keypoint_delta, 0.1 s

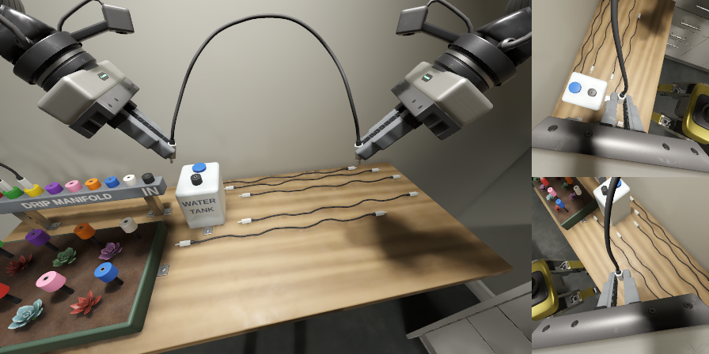R 160 154 257, -51 85 14, 26 0 97, 12. L -162 153 258, 51 85 14, 26 0 -97, 12. Base. Head 0 40. Camera 438, 0 64 77, 100 0 0

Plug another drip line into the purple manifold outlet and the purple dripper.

R500500500503500512497500489 L500500500497500512503500489 B500500500 E500500
